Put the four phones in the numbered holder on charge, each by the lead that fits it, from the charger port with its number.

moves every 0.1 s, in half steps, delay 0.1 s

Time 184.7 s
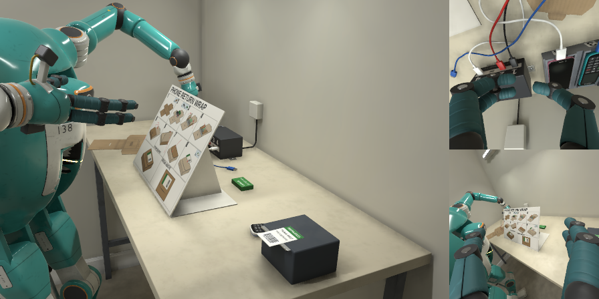C519 R445533418540509591587527459127t500425646i512574647m488574647e377583389 L480593616532595503491500600024t500521629i512480631m488480630e399504641

L557508389500536508500
L555510389500536508500
L550518390500536510500
L547532396502536511500
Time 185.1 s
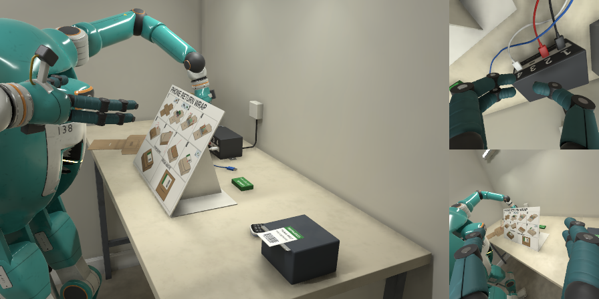C519 R445533418540509591587527459127t500425646i512574647m488574647e378583389 L492595591526597496518499598024t500521629i512480631m488480630e419509635

L541548404504534511500e592534436
L532556419504530511500e577534437
L525556434502524509500e561536444
L516548452503518507500
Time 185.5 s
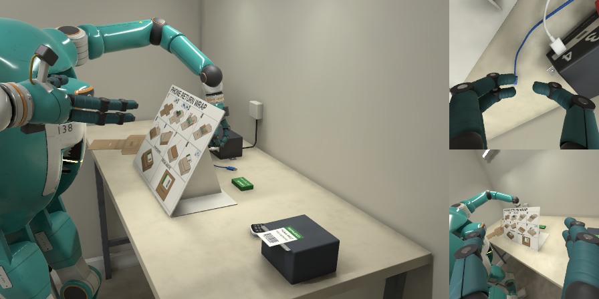C519 R445533417540509591587527459127t500425646i512574647m488574647e377583389 L501606571516599494542499591024t500521629i512480631m488480630e439516621

L511534466501514504500
L506516483
L501506496
hold
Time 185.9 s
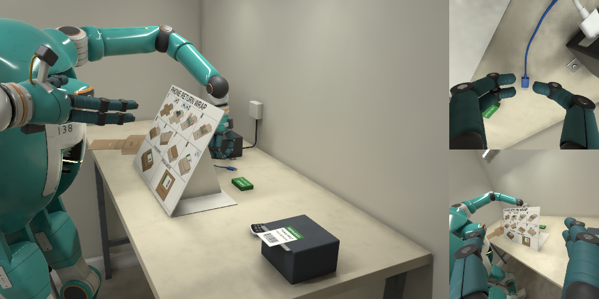C519 R445533418540509591587527459127t500425646i512574647m488574647e377583389 L503612565512599494549499587024t500521629i512480631m488480630e446522614

hold
L509510496500500498500
L518522494503498497500
L520526492503498497500
L518526494
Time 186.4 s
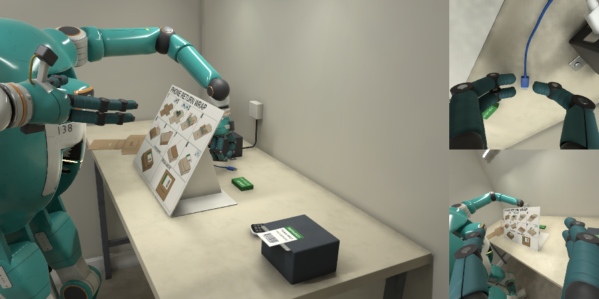C519 R445533418540509591587527459127t500425646i512574647m488574647e377583389 L505614565514599495549498587024t500521629i512480631m488480630e448523612

L511524496500500498500
L505522497
L502518500500498498500
L500516500
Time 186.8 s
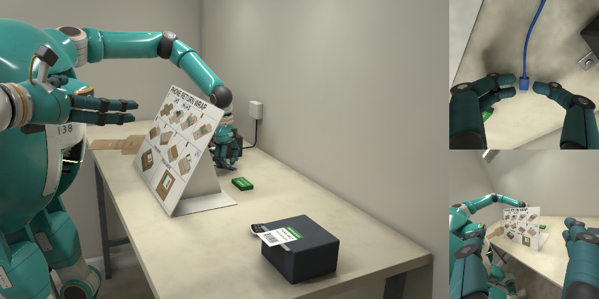C519 R445533418540509591587527459127t500425646i512574647m488574647e377583389 L507620564515599495548497587024t500521629i512480631m488480630e450527610

L500510500
hold
hold
L500502502
Lt500495500i500503501m500504500
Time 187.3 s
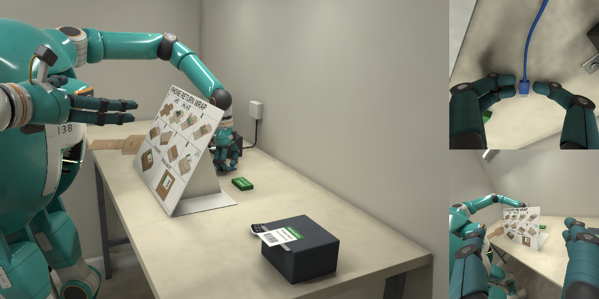C519 R445533417540509591587527459127t500425646i512574647m488574647e377583389 L507622563515599495548497588024t500521629i512481629m488480630e450528609

Lt500494500i500504501m500505500
Lm500505500
Lt500497500i500504501m500505500
Lt500498500i500504501m500505500
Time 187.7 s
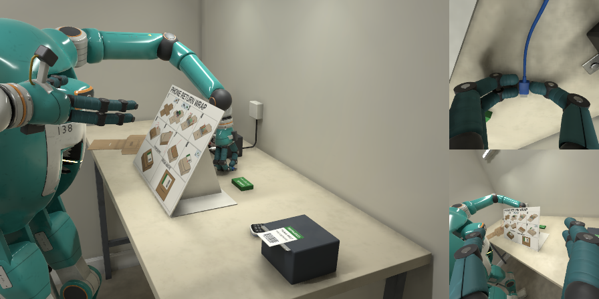C519 R445533417540509591587527459127t500425646i512574647m488574647e377583389 L507622563515599495548497588014t500516629i512484630m488485630e450528609

Lt500497500i500504501m500505500
Lt500502500i500504501m500499500
Li500504501m500499500
L500502502i500504500
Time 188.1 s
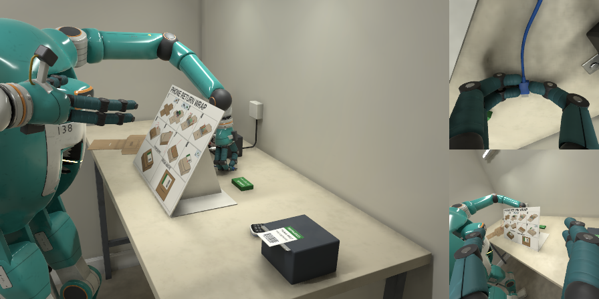C519 R445533417540509591587527459127t500425646i512574647m488574647e377583389 L507621563516599495548497588010t500516629i512489630m488487631e450528609

Li500504500
Li500504500
Li500504501
Li500504501
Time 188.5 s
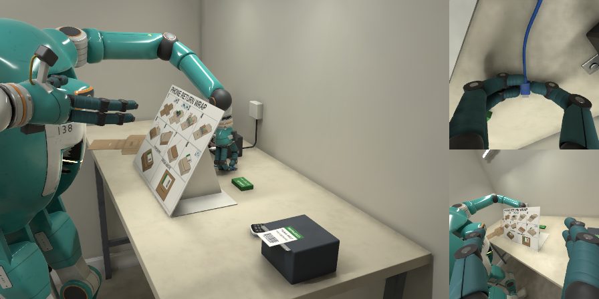C519 R445533418540509591587527459127t500425646i512574647m488574647e377583389 L507622564516599495548497588010t500517629i512493630m488487631e450528609

Li500504500
Li500505500
Li500505500
Lt500496499i500501499m500503499
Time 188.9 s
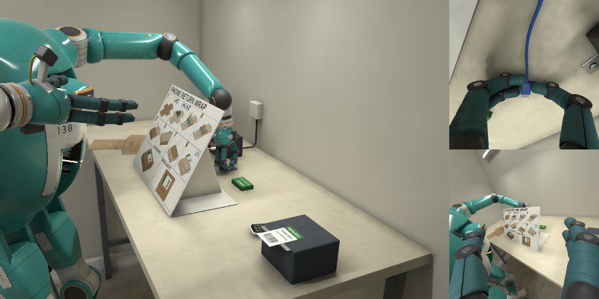C519 R445533417540509591587527459127t500425646i512574647m488574647e377583389 L507621564516599495548497588009t500518630i512496630m488487631e450528609

Lt500494498i500501498m500504498
hold
Li500502499
Lt500495498i500503499
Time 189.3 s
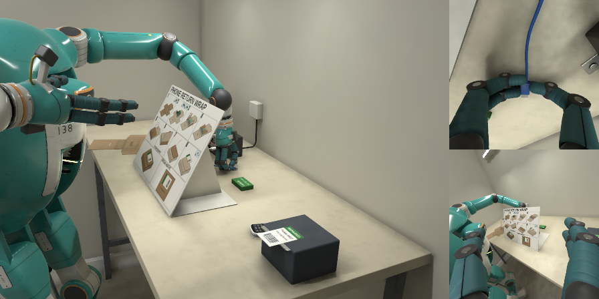C519 R445533418540509591587527459127t500425646i512574647m488574647e377583389 L507621564516599495548497588007t500516629i512495630m488488630e450528609

Li500504499m500503499
hold
L500500500t500494497i500505498m500504498
L500490500
L500478500t500492496i500506497m500505497
L502462500m500506497
L498454502500498500500e494468507
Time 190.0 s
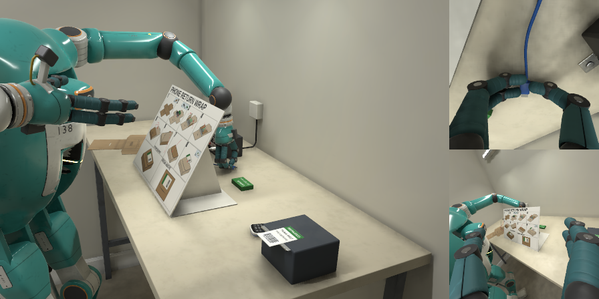C519 R445533418540509591587527459127t500425646i512574647m488574647e377583389 L507619564516599495548497588006t500515630i512496631m488488630e449527610

L485454511500486502500
L470458524499470504500
L453464539499452506500
L442470549499440506500
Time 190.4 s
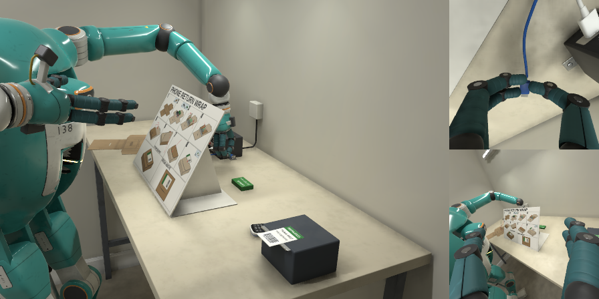C519 R445533417540509591587527459127t500425646i512574647m488574647e377583389 L504609566515599497537498593006t500515630i512496631m488488631e446520614

L440478561499436506500
L442486569499434506500
L447494575501440506500
L454502572501448506500
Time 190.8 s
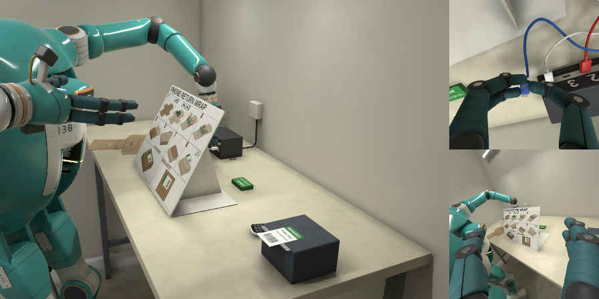C519 R445533417540509591587527459127t500425646i512574647m488574647e377583389 L491604579512599501490500599006t500515630i512496631m488488631e435514625

L466520554501462506500e473494519
L478536536503476505500
L487538522505486503500
L491534512503492503500
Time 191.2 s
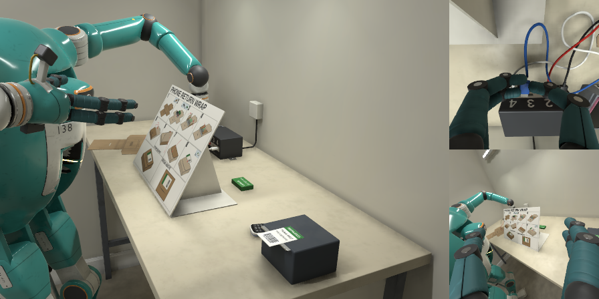C519 R445533418540509591587527459127t500425646i512574647m488574647e377583389 L483608592507600505461499592006t500515630i512496631m488488631e429513630

L495518505502496502500
L498506502
hold
hold
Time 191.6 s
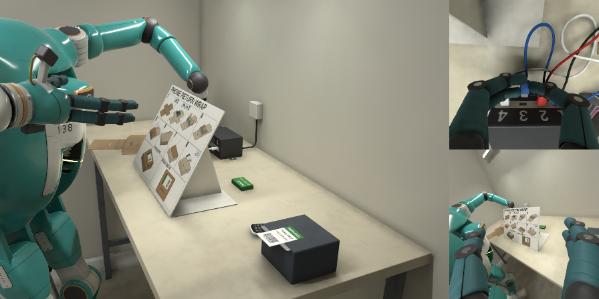C519 R445533418540509591587527459127t500425646i512574647m488574647e377583389 L481613594505600507457496590006t500515630i512496631m488488631e430515630

L506502501501500494500
L511502504502500490500
L513500505502500492500
L515500505501500494500
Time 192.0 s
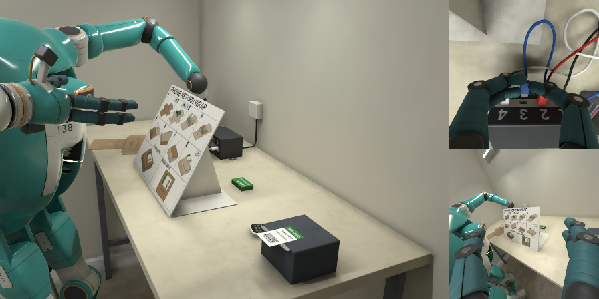C519 R445533418540509591587527459127t500425646i512574647m488574647e377583389 L483613594509599508457497590006t500515630i512496631m488488631e429515630

L513502505
L511502504500500498500
L509502504
L505502503
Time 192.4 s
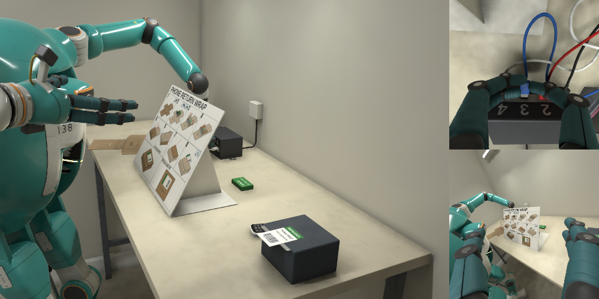C519 R445533418540509591587527459127t500425646i512574647m488574647e377583389 L486613595512599508457498590006t500515630i512496631m488488631e430516630

L504502501
L504502501
L504502501
L503502503
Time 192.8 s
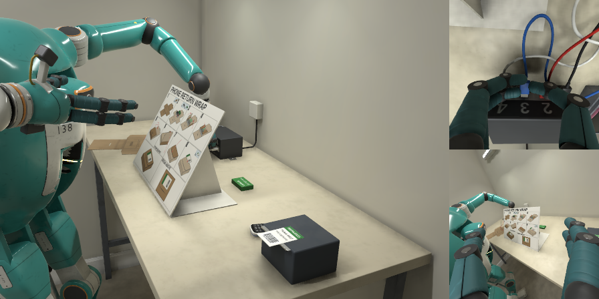C519 R445533418540509591587527459127t500425646i512574647m488574647e377583389 L487613596512599508457498590006t500515630i512496631m488488631e430516629

hold
hold
L505500503504498501500
L505500503507498504500
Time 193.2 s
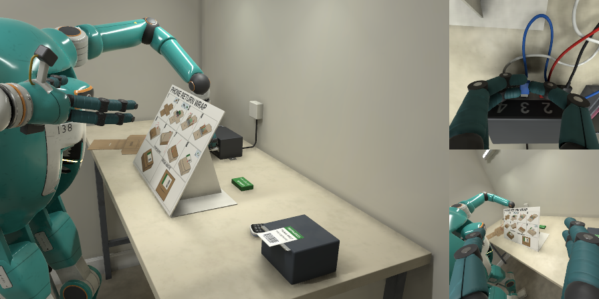C519 R445533417540509591587527459127t500425646i512574647m488574647e377583389 L487613596512599509457497590006t500515630i512496631m488488631e430516629

L505500503
L505502503
L507500504494500499500
L507500504488500497500
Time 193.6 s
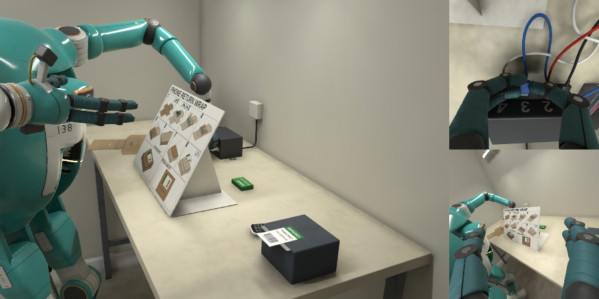C519 R445533417540509591587527459127t500425646i512574647m488574647e377583389 L487613596510599511456495590006t500515630i512496631m488488630e432516628

L507500504492498500500
L507498504499500504500
L511500504
L515500505502500500500
